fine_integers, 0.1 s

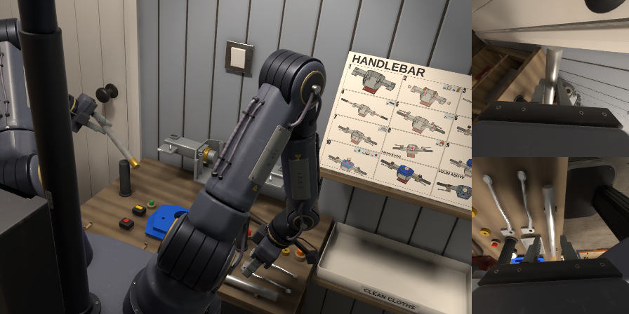R 311 -228 81, -1 42 -91, -100 0 1, 40. L 574 397 171, 61 -49 -62, 47 -41 78, 21. Base. Camera -473 -458 850, 81 31 -50, 40 -91 9
31124,-22831,8064,-19839,19843,4545,3962,57413,39705,17071,20800,9620,4872,2096,0,0,0

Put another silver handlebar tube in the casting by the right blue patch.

30612,-23290,6058,-19762,19858,4395,3962,61282,42603,15342,18927,12019,5374,0,-3,-1,-1
